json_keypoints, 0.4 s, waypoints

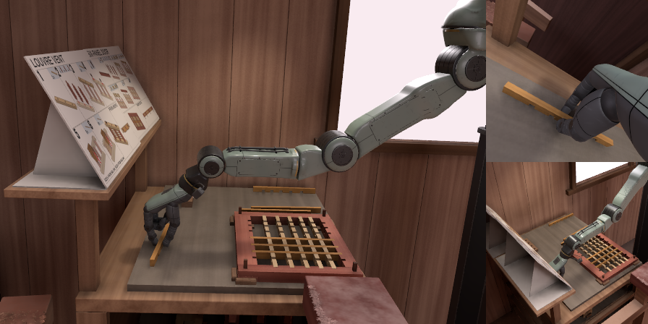R 882 45 41, 3 0 -100, 98 -17 3, 1, tips 19 41 149, 21 69 151, 8 53 90, -13 48 80. Base. Camera 764 1267 592, -8 -96 -26, -100 7 5
{"arm": {"points": [879.2, 45.3, 160.5, 872.1, 46.7, 40.3, 892.7, 43.1, 40.8], "thumb": [19.4, 41.0, 148.6], "index": [21.4, 69.3, 150.5], "middle": [8.2, 52.7, 89.6], "ring": [-13.0, 48.1, 79.5]}, "base": [0.0, 0.0, 0.000]}

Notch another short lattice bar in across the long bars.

{"arm": {"points": [878.0, 44.8, 162.9, 871.4, 46.0, 42.6, 891.1, 42.6, 43.2], "thumb": [19.5, 43.4, 147.8], "index": [21.5, 65.7, 149.8], "middle": [8.2, 52.7, 86.6], "ring": [-13.0, 49.1, 77.5]}, "base": [0.1, 0.0, 0.000]}
